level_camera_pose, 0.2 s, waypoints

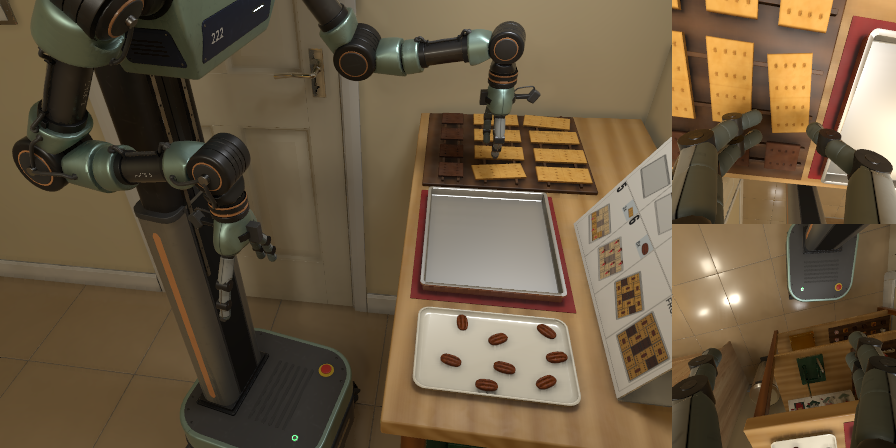R -192 630 648, 0 100 0, 36 0 93, 126, tips 0 -75 146, 12 74 147, -12 74 147. L 324 639 1068, 0 100 0, -10 0 -99, 46, tips 0 32 145, 12 -31 147, -12 -31 147. Base. Camera 728, -4 62 78, 100 6 0
R452658412500600500536500593126t500500500i500500500m500500500 L581660517500600500490500401046t500500500i500500500m500500500 B500500500

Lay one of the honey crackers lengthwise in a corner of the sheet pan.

L585668515500600500497500400046t500500501
